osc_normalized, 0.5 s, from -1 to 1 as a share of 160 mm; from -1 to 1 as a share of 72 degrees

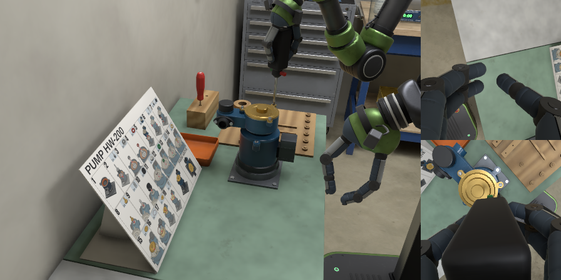R 480 -34 362, 7 -8 -99, -75 -66 0, 36, tips 0 -27 145, 12 26 146, -12 27 146. L 399 457 294, 34 25 -91, 87 -45 20, 13, tips 0 15 145, 12 -14 147, -12 -15 147. Base. Camera 590 1042 740, 5 -85 -52, -100 -7 2

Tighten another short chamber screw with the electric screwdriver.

[0.058, 0.316, 0.008, -0.003, -0.002, 0.026, 0.67, 0.000, 0.000, 0.000, 0.000, 0.000, 0.000, 0.000, 0.000, 0.000, 0.002, 0.005, -0.003, 0.000, 0.000, 0.000, 0.80, 0.000, 0.000, 0.000, 0.000, 0.000, 0.000, 0.000, 0.000, 0.000, 0.000, 0.000, 0.000]
